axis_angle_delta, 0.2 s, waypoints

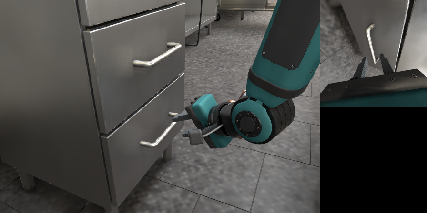R 900 279 290, 80 34 -50, 35 43 84, 36. Camera 401 482 631, 85 -25 -47, -30 -95 -3

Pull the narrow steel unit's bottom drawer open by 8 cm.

position: 3.0 1.4 -2.4; rotation: 0.84 -0.49 -0.26 7.8
